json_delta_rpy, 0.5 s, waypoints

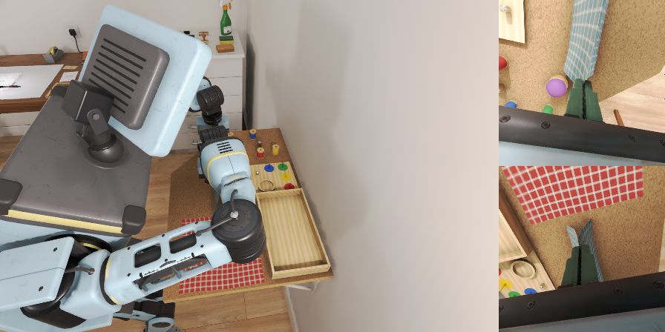R 369 105 119, 0 1 -100, -100 3 0, 2. L 372 315 119, 2 0 -100, -100 2 -2, 2. Base. Camera 367 -470 812, 12 68 -72, 99 -15 2

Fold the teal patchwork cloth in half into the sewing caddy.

{"right": {"position": {"x": 71.5, "y": -61.6, "z": 40.0}, "rotation": {"roll": -0.6, "pitch": -6.3, "yaw": 0.6}, "grip": 0.05}, "left": {"position": {"x": 71.5, "y": -61.6, "z": 40.0}, "rotation": {"roll": 0.2, "pitch": -6.4, "yaw": 0.4}, "grip": 0.04}, "base": {"forward": -0.5, "left": 0.3, "turn_left": 0.0}}
